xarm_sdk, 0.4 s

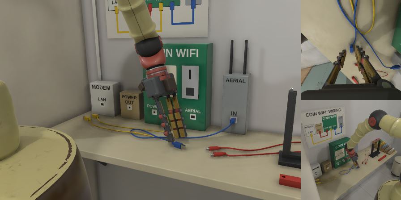R 519 -219 45, -16 -31 -94, 88 -47 0, 33. Camera -227 -362 350, 93 27 -25, 27 -96 -3
arm.set_servo_cartesian([519.1, -219.1, 44.9, 179.8, 20.2, 61.7])
arm.set_gripper_position(214)

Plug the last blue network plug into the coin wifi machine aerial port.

arm.set_servo_cartesian([519.1, -219.1, 25.4, 179.7, 19.7, 61.7])
